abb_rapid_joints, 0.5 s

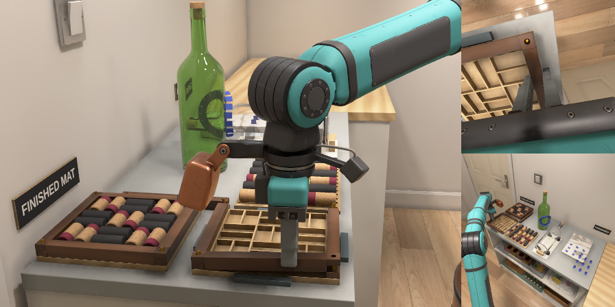R joints -59 32 68 0 80 46, 530 771 41, 0 0 -100, -22 97 0, 17. Camera 338 1398 405, 38 -87 -32, -92 -39 -3
MoveAbsJ [-58.7,31.8,68.4,-0.1,79.5,45.8], vmax, fine, tool0;
g_MoveTo 17.0;

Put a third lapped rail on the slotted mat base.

MoveAbsJ [-58.8,31.9,69.0,0.1,78.8,45.8], vmax, fine, tool0;
g_MoveTo 0.0;
